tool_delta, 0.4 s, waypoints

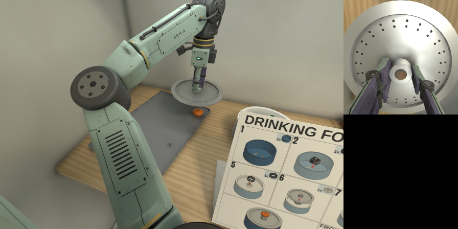R 99 291 493, 0 100 0, -32 0 -95, 33. Base. Camera 468, 0 67 75, 100 0 0

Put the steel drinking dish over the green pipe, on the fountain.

R651521497500501500467 B500500500
